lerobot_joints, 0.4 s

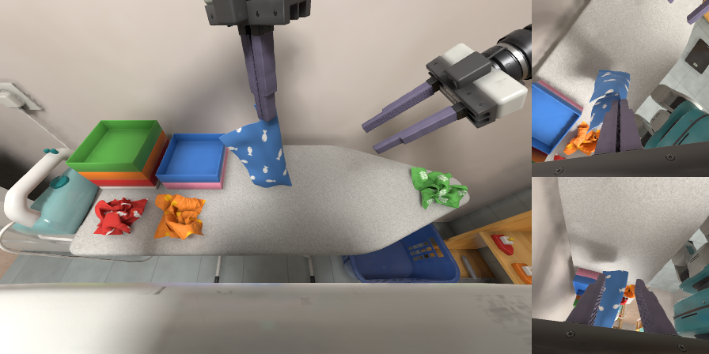R joints 111 72 -102 103 -45 76 -69, 420 -224 1096, -1 67 -74, -99 -10 -7, 48. L joints 111 14 -81 81 -62 102 -148, 411 -1 1160, -12 -12 -99, -65 -74 17, 2. Torso joints 387. Base. Head 0 55. Camera 142 0 1345, 57 0 -82, 0 -100 0
{"right_j1.pos": 111.4, "right_j2.pos": 72.3, "right_j3.pos": -101.8, "right_j4.pos": 102.8, "right_j5.pos": -44.7, "right_j6.pos": 76.4, "right_j7.pos": -69.3, "right_grip.pos": 38, "left_j1.pos": 111.1, "left_j2.pos": 14.0, "left_j3.pos": -80.9, "left_j4.pos": 81.4, "left_j5.pos": -62.3, "left_j6.pos": 101.6, "left_j7.pos": -147.5, "left_grip.pos": 1, "t1.pos": 386.5, "forward.pos": 0.0, "left.pos": 0.0, "turn_left.pos": 0.0, "pan.pos": 0.0, "tilt.pos": 54.9}

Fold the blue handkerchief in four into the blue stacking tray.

{"right_j1.pos": 113.4, "right_j2.pos": 71.9, "right_j3.pos": -105.1, "right_j4.pos": 104.0, "right_j5.pos": -42.2, "right_j6.pos": 72.6, "right_j7.pos": -62.9, "right_grip.pos": 38, "left_j1.pos": 111.1, "left_j2.pos": 13.4, "left_j3.pos": -80.3, "left_j4.pos": 80.0, "left_j5.pos": -62.3, "left_j6.pos": 103.1, "left_j7.pos": -151.5, "left_grip.pos": 0, "t1.pos": 386.1, "forward.pos": 0.2, "left.pos": 0.0, "turn_left.pos": 0.0, "pan.pos": 0.0, "tilt.pos": 54.9}
